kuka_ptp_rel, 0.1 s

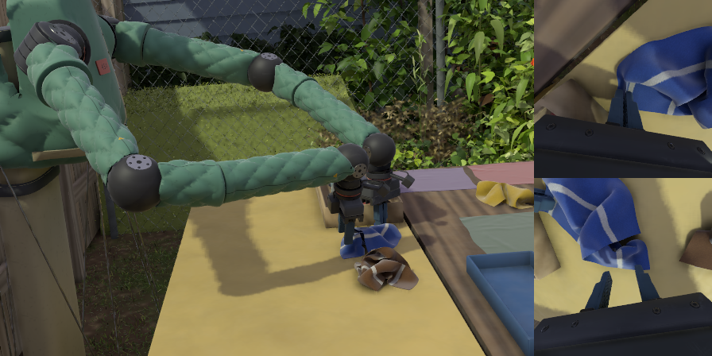R joints 47 51 -57 89 82 -82 16, 793 -356 53, -7 30 -95, 22 -92 -31, 38. L joints 77 -4 -106 50 89 -70 8, 895 -200 14, 0 0 -100, -74 -68 0, 3. Torso joints 785. Base. Camera 717 -2038 679, -6 96 -27, 100 4 -8

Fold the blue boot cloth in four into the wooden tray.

R: PTP_REL {A1 0.73, A2 -0.81, A3 0.19, A4 -1.22, A5 0.47, A6 -0.79, A7 -0.92}
L: GRIP(5.7)
